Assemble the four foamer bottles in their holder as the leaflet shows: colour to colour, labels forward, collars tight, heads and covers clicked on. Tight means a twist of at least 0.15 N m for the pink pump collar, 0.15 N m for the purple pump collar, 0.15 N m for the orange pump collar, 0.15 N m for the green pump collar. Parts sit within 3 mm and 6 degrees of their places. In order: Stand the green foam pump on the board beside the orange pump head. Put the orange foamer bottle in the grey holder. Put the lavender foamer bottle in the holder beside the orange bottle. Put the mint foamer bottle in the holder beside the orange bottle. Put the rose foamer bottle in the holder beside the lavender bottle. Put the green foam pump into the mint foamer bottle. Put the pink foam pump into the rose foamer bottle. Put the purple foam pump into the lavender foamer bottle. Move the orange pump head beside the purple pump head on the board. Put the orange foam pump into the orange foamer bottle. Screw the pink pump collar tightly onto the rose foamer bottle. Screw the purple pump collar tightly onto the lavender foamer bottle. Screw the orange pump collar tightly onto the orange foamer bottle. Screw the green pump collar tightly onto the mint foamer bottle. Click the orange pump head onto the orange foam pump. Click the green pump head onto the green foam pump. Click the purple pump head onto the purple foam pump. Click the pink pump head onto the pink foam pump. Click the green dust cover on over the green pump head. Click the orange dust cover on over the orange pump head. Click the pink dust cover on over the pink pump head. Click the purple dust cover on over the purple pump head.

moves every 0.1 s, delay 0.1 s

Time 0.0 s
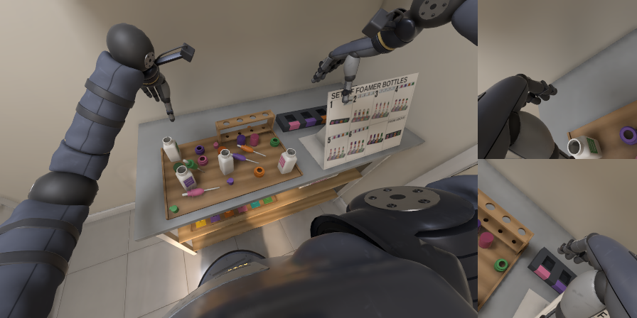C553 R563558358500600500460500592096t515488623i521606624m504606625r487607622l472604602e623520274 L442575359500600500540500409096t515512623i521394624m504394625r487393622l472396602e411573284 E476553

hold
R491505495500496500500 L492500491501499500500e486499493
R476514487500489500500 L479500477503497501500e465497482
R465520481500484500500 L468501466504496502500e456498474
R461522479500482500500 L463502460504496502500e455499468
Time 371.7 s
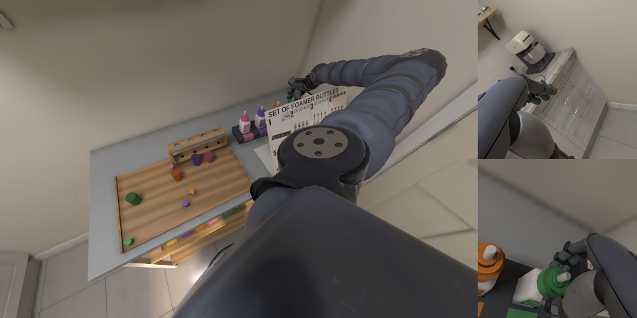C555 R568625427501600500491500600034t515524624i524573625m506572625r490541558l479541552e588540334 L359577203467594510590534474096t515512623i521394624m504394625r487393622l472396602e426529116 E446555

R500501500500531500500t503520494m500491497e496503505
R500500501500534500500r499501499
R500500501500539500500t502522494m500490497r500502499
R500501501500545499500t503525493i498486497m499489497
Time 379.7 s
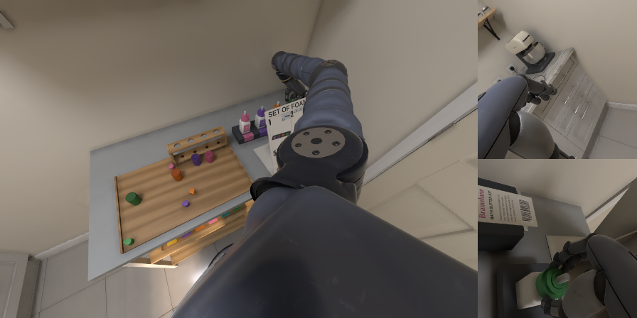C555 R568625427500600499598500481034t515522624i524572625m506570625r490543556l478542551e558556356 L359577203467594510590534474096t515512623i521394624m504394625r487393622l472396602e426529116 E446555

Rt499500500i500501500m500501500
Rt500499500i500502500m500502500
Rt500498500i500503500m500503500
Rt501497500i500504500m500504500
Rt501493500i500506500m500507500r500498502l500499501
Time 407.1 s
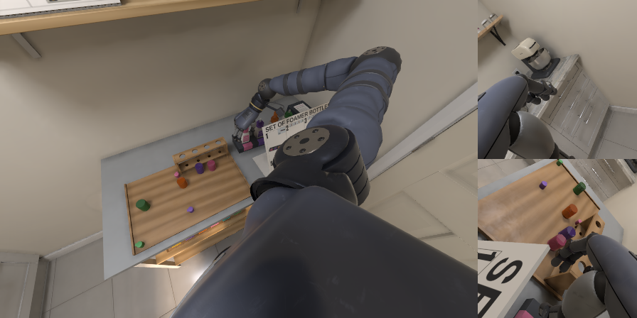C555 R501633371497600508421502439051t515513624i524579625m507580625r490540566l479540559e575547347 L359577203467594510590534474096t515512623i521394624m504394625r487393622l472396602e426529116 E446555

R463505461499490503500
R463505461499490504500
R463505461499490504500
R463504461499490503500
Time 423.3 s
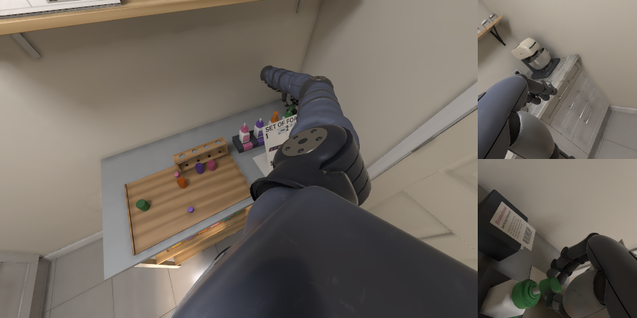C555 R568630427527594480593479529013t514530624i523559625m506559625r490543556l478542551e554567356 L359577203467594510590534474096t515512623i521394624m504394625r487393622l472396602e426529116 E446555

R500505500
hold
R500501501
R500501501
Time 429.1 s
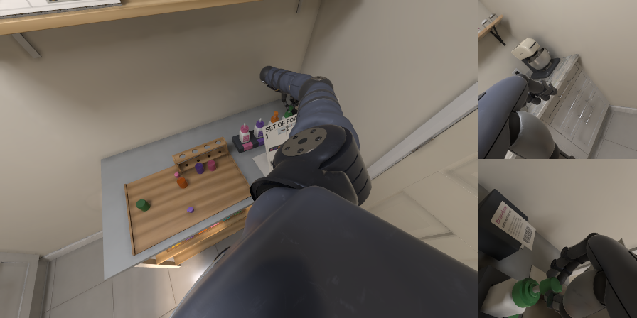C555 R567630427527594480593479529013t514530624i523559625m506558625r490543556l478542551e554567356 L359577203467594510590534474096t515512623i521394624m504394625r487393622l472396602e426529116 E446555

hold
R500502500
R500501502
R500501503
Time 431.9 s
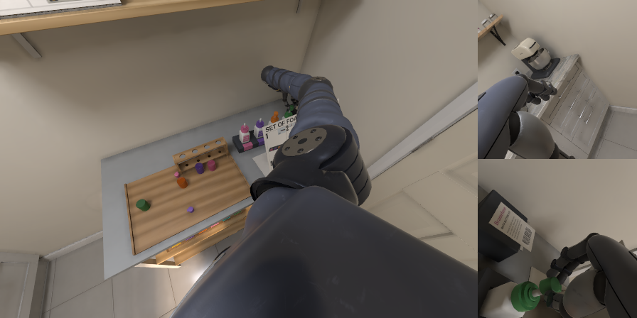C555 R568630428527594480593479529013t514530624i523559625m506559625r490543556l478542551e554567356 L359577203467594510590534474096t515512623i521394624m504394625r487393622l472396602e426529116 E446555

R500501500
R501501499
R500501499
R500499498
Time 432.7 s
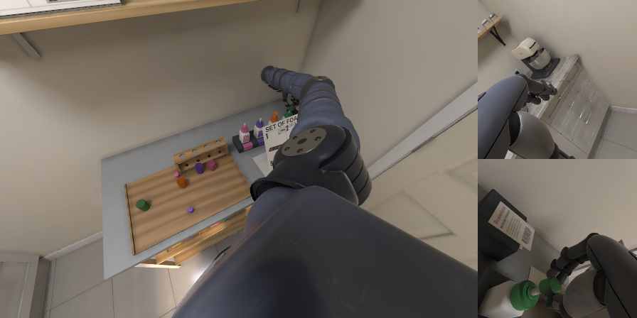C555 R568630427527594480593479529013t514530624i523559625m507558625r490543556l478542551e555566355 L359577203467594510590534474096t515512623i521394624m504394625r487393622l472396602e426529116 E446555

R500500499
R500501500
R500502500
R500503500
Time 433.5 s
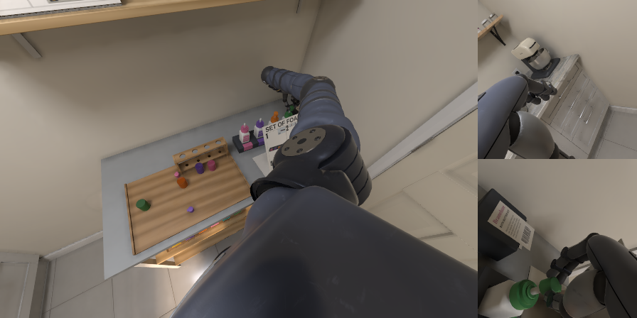C555 R568630427527594480593479529014t514530624i523559625m507559625r490543556l478542551e555567355 L359577203467594510590534474096t515512623i521394624m504394625r487393622l472396602e426529116 E446555

hold
R499500500
R498500500t503515495i499493498m499493497
R498500499
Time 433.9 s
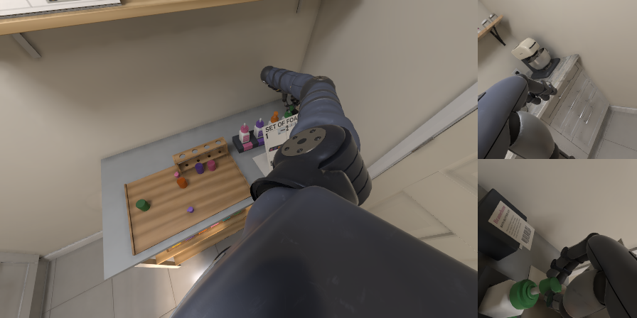C555 R568630427527594480593479529014t514530624i523559625m507558625r490543556l478542551e555566355 L359577203467594510590534474096t515512623i521394624m504394625r487393622l472396602e426529116 E446555

R499501499
R501502500
R501502501
hold
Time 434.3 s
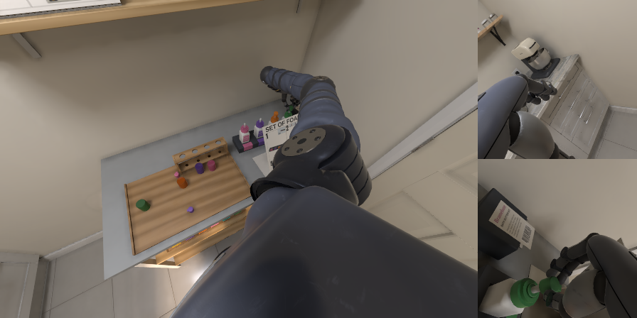C555 R567630427527594480593479529013t515531624i524559625m506559625r490543556l478542551e555566355 L359577203467594510590534474096t515512623i521394624m504394625r487393622l472396602e426529116 E446555

hold
hold
R498500501
hold
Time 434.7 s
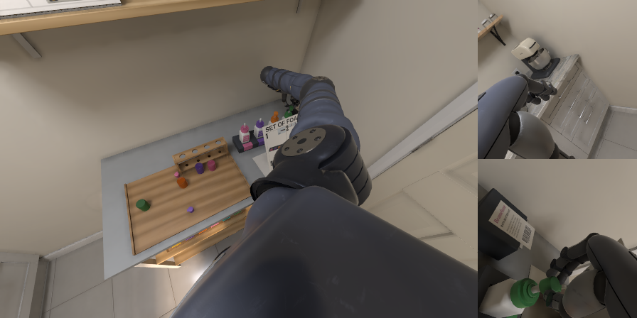C555 R567630427527594480593479529013t515531624i524559625m506559625r490543556l478542551e555567355 L359577203467594510590534474096t515512623i521394624m504394625r487393622l472396602e426529116 E446555

R499500501
R499499502
R500500501
R501501499
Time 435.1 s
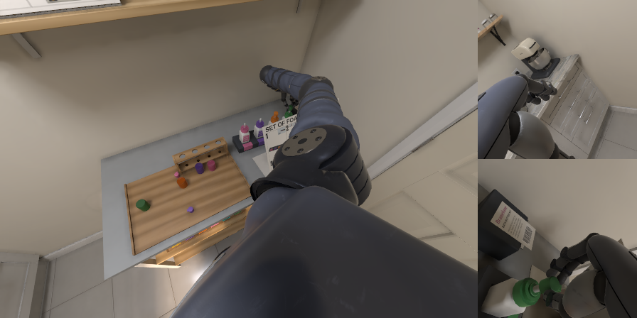C555 R567630427527594480593479529013t515531624i524559625m506559625r490543556l478542551e554567355 L359577203467594510590534474096t515512623i521394624m504394625r487393622l472396602e426529116 E446555

R501502499t500514496i498492497m500493497
R500502500
R500502500
R500502499
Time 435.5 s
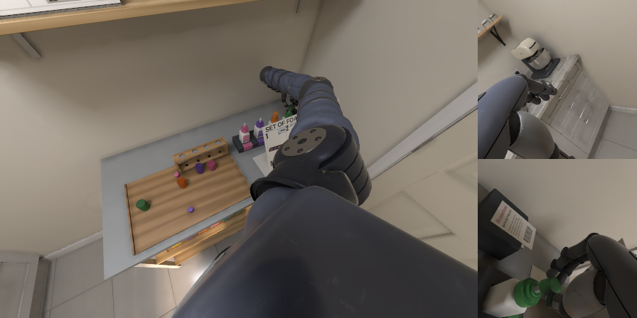C555 R567631427527594480593479529013t514530624i523559625m506558625r490543556l478542551e554567355 L359577203467594510590534474096t515512623i521394624m504394625r487393622l472396602e426529116 E446555

R500503499
hold
R500503500
hold
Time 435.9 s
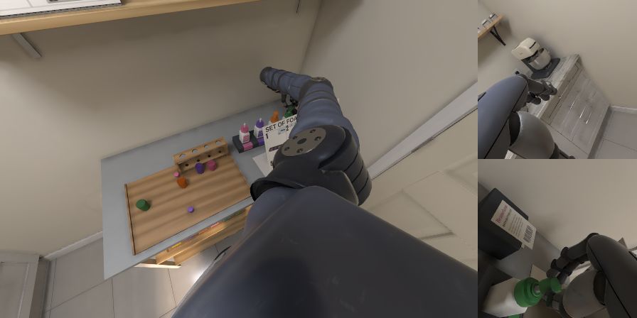C555 R567631427527594480593479529013t514530624i523559625m506558625r490543556l478542551e554567355 L359577203467594510590534474096t515512623i521394624m504394625r487393622l472396602e426529116 E446555

R500503500
R500503500
R500503500
hold
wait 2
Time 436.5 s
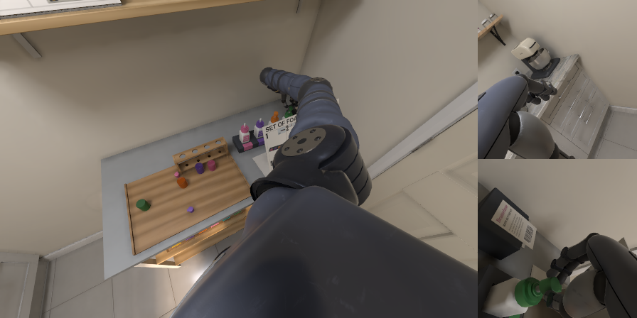C555 R567631427527594480593479529013t514530624i523559625m506559625r490543556l478542551e554567356 L359577203467594510590534474096t515512623i521394624m504394625r487393622l472396602e426529116 E446555

R500502500
R500501500
R501501499
R500500499
R499499499
R499500500
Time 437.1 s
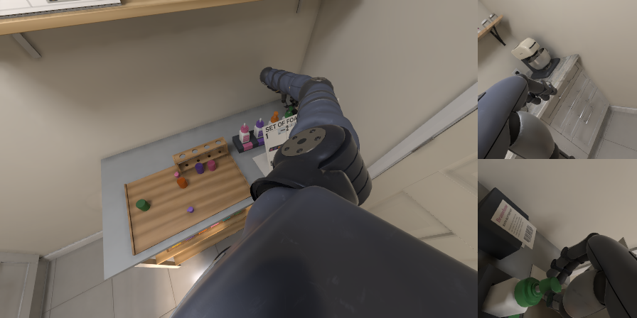C555 R567631427527594480593479529013t514530624i523559625m506558625r490543556l478542551e554567355 L359577203467594510590534474096t515512623i521394624m504394625r487393622l472396602e426529116 E446555

R500499501500500499500
hold
R500500501
hold
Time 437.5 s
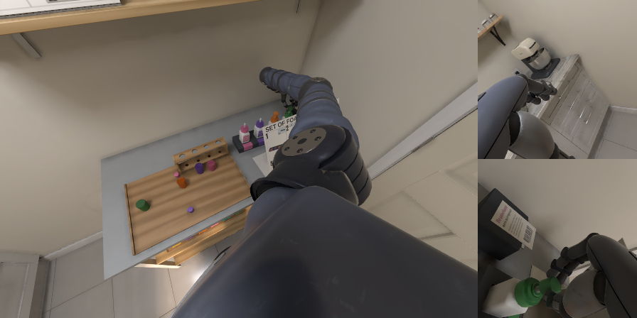C555 R567631427528594480593478529013t514530624i523559625m506559625r490543556l478542551e554567355 L359577203467594510590534474096t515512623i521394624m504394625r487393622l472396602e426529116 E446555

R500501500
R500502500
R500503500
hold
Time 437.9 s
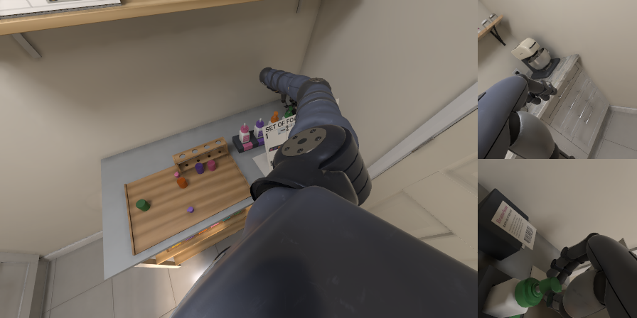C555 R567632428528594480593478529013t514530624i523559625m506559625r490543556l478542551e553568356 L359577203467594510590534474096t515512623i521394624m504394625r487393622l472396602e426529116 E446555

R499503499
R500501500t502515495
R501501501
hold
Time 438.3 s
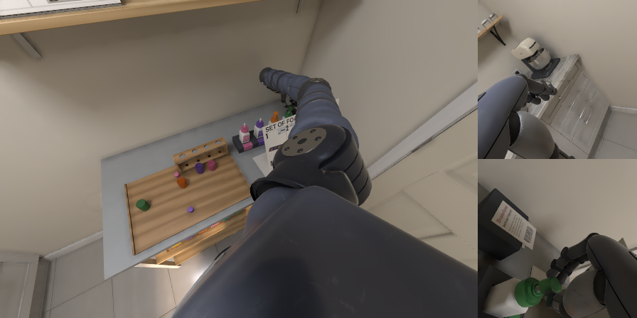C555 R567632428528594480593478529013t514530624i523559625m506559625r490543556l478542551e553568356 L359577203467594510590534474096t515512623i521394624m504394625r487393622l472396602e426529116 E446555

hold
R500502499
R500503499
hold
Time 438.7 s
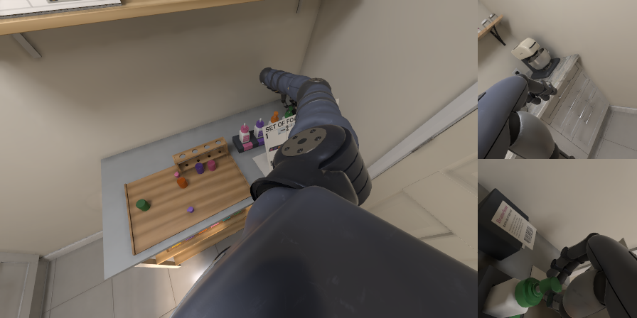C555 R567632428528594480593478529013t514530624i523559625m506559625r490543556l478542551e553568356 L359577203467594510590534474096t515512623i521394624m504394625r487393622l472396602e426529116 E446555

hold
R501501500
hold
R501502500
hold
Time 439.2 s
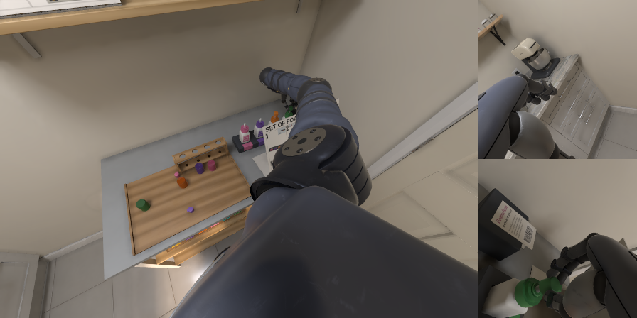C555 R567632427528594480593478529013t514530624i523559625m506559625r490543556l478542551e553568356 L359577203467594510590534474096t515512623i521394624m504394625r487393622l472396602e426529116 E446555

R500503499
R500503500
R501501499
hold
hold
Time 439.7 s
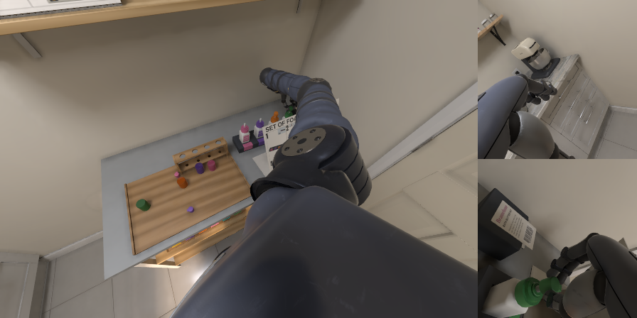C555 R568632427528594480593478529013t514530624i523559625m506559625r490543556l478542551e554568356 L359577203467594510590534474096t515512623i521394624m504394625r487393622l472396602e426529116 E446555

R500502500
hold
hold
hold
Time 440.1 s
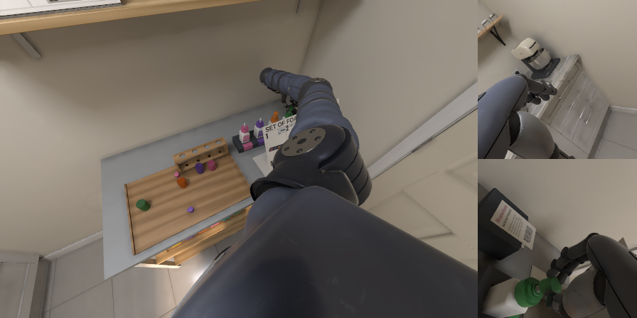C555 R568632427528594480593478529013t514530624i523559625m506559625r490543556l478542551e554568356 L359577203467594510590534474096t515512623i521394624m504394625r487393622l472396602e426529116 E446555

R500501499
R499501498
R500501498
R500500499
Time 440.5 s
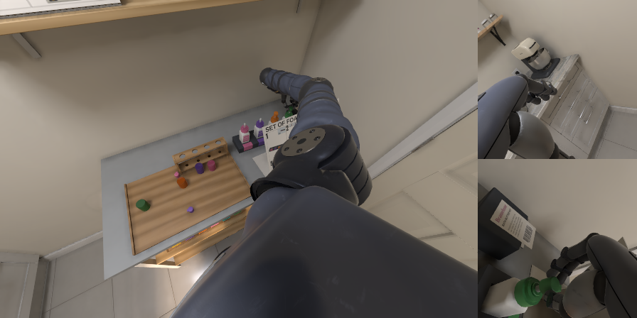C555 R567631427528594480593478529013t514530624i523559625m506559625r490543556l478542551e555567355 L359577203467594510590534474096t515512623i521394624m504394625r487393622l472396602e426529116 E446555

hold
hold
R500503500
R500505500
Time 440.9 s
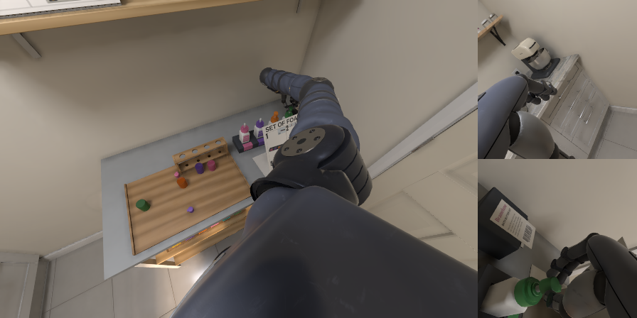C555 R567632427528594480593478529013t514530623i523559625m506559625r490543556l478542551e555567355 L359577203467594510590534474096t515512623i521394624m504394625r487393622l472396602e426529116 E446555

R500506499
R499508500
R500510500
R500510500
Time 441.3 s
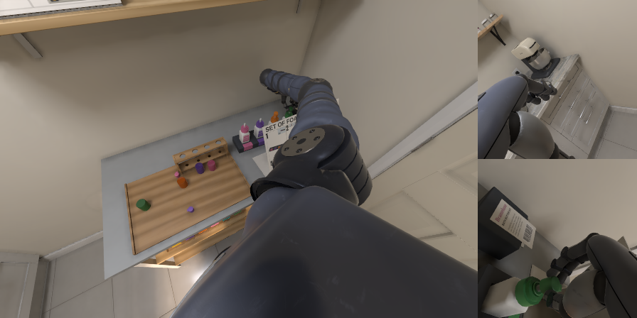C555 R568633427528594481593478529013t514531623i523559625m506559625r490543556l478542551e554568356 L359578203467594510590534474096t515512623i521394624m504394625r487393622l472396602e426529117 E446555

R500508500
hold
hold
R501501501500500500500
hold
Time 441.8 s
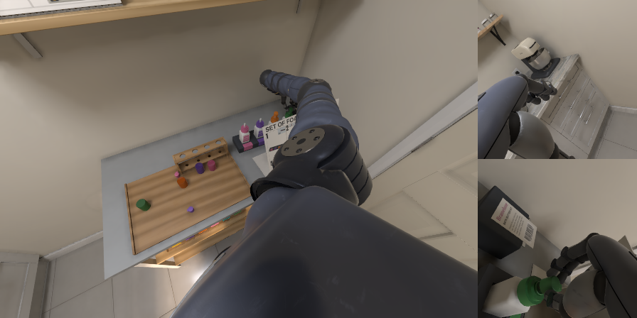C555 R568633427528594481593478529013t514531623i523559625m506559625r490543556l478542551e554568356 L359577203467594510590534474096t515512623i521394624m504394625r487393622l472396602e426529116 E446555

hold
hold
hold
R500500500
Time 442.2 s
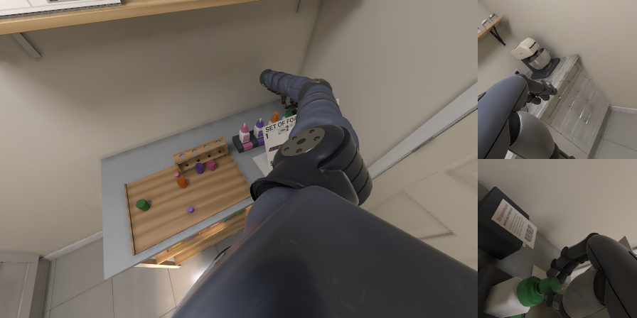C555 R568633427528594481593478529013t514531623i523559625m506559625r490543556l478542551e554568355 L359577203467594510590534474096t515512623i521394624m504394625r487393622l472396602e426529116 E446555

hold
hold
hold
hold
R501502500t501508498i499495498m500495498
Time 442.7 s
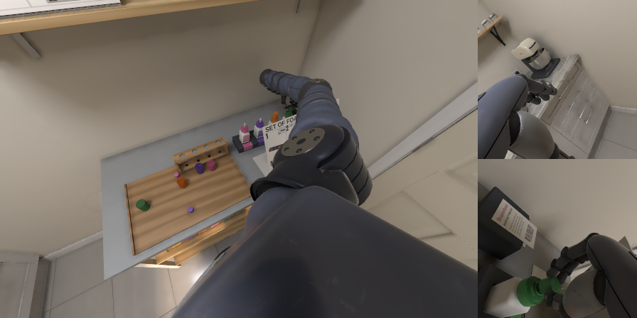C555 R567633427528594481593478529013t514531623i523559625m506559625r490543556l478542551e554568355 L359577203467594510590534474096t515512623i521394624m504394625r487393622l472396602e426529116 E446555

R500505499t500501500i500499500m500499500
R499507499499500501500t500499500i500501500m500501500
Rt500498500i500503500m500503500
R500504500t500497500i500503500m500504500
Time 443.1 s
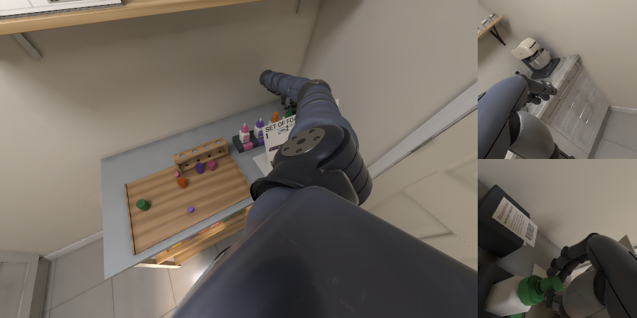C555 R567634427527594480593479529018t514528624i524562625m506561625r490543556l478542551e553569355 L359577203467594510590534474096t515512623i521394624m504394625r487393622l472396602e426529116 E446555

Rt501494500i500507500m500509500r500499501l500499501
Rt501491500i500510500m500511500r500499502l500500503
Rt501495501r500498506l500499504
Rr500499504l501498506
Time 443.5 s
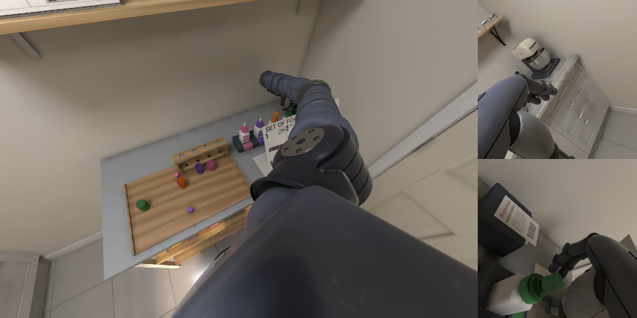C555 R567635426527594480593479529036t515521624i524571625m506572625r490542558l478541554e553569355 L359577203467594510590534474096t515512623i521394624m504394625r487393622l472396602e426529116 E446555

Rr500499506
Rr500499505l500500502
Rl500500502
hold
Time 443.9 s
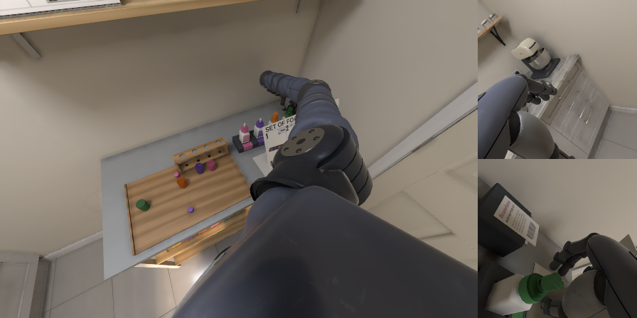C555 R567635426527594480593479529037t515521625i524573625m506573625r490540565l478540559e553569355 L359577203467594510590534474096t515512623i521394624m504394625r487393622l472396602e426529116 E446555

Rr500500501
R500497500l501499501
R500491500
R500486500
R500482500
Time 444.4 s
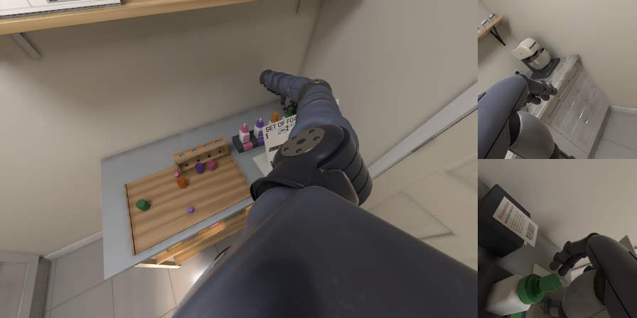C555 R567632426527594480593479529037t515521625i524573625m506573625r490540566l479539560e555567355 L359577203467594510590534474096t515512623i521394624m504394625r487393622l472396602e426529116 E446555

R500484500
R501491499
hold
R500500500
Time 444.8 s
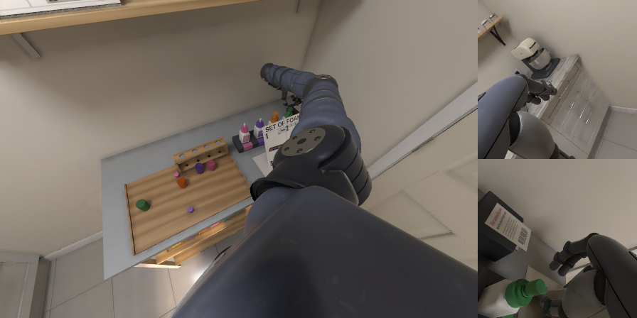C555 R567627426527594480593479529037t515521625i524573625m506573625r490540566l479539560e557565355 L359577203467594510590534474096t515512623i521394624m504394625r487393622l472396602e426529116 E446555

hold
R499492500t500493500i500506500m500506500
R499474500i500507500m500507500
R496458497500498500500
R487454490500494501500
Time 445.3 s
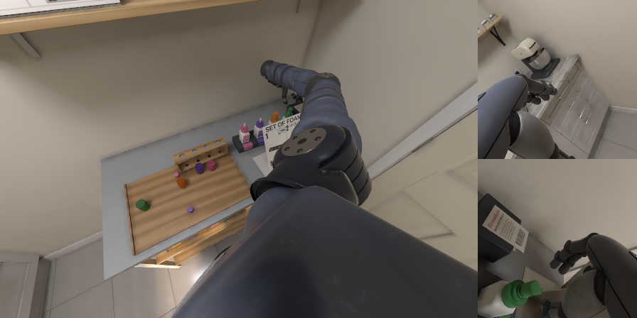C555 R567622426527594480593479529046t515517625i524577625m506577626r490540566l479539560e558563354 L359577203467594510590534474096t515512623i521394624m504394625r487393622l472396602e426529116 E446555

R477459482501491502500
R466473475501489502500t500499500
R459487470501487502500
R455496468500487503500
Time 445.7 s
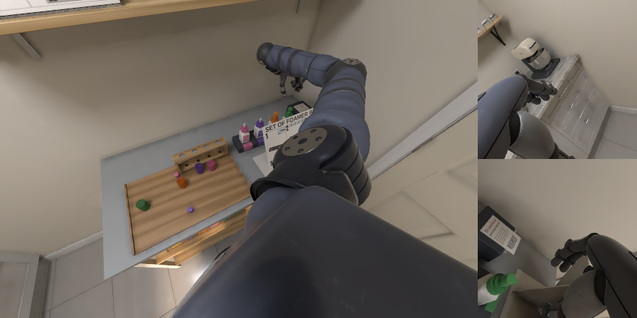C555 R555604418528595486588480542050t515514625i524579625m507580626r490540566l479539560e569551351 L359577203467594510590534474096t515512623i521394624m504394625r487393622l472396602e426529116 E446555

R454499467500487503500
R454501468500487503500
R456501468500487503500
R459501470500488503500
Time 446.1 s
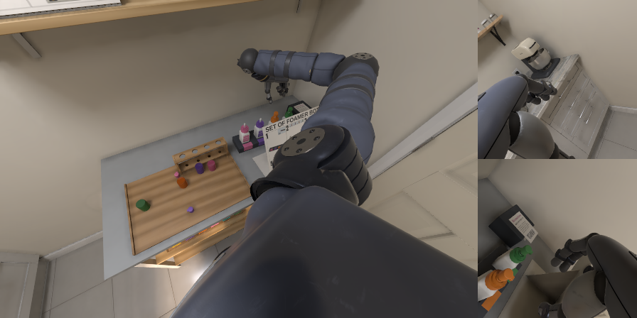C555 R535603404527596493579482559051t515514625i524579625m507580626r490540566l479539560e570550350 L359577203467594510590534474096t515512623i521394624m504394625r487393622l472396602e426529116 E446555

R462501473499489503500
R469501479499491502500e492501505 Le500500501
R478501485499493502500e493496505
R480500486500494502500e493495505
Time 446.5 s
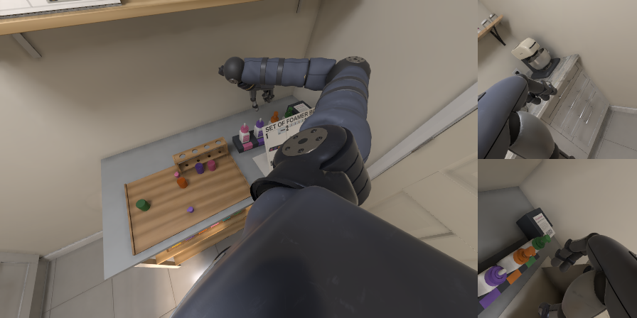C555 R521604395524597497570484570051t515514625i524579625m507580626r490540566l479539560e567551352 L359577203467594510590534474096t515512623i521394624m504394625r487393622l472396602e426529116 E446555

R483501487500495501500e493496504 Le501498500
R484500487500495501500e493497505
R476499481500493502500e489495505 Le500500501
R467500471499490502500e483492508 Le500500500
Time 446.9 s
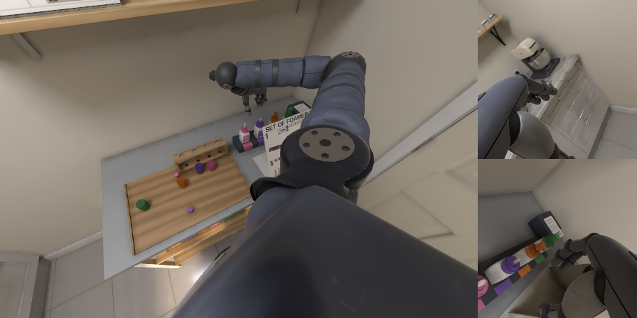C555 R513604388522597500563486576051t515514625i524579625m507580626r490540566l479539560e563550354 L359577203467594510590534474096t515512623i521394624m504394625r487393622l472396602e426528116 E446555

R462499464499487503500e478491510
R462500460499486503500e476491510 Le500503499
R465500458499487503500e472491509
R468499456499487503500e471493509
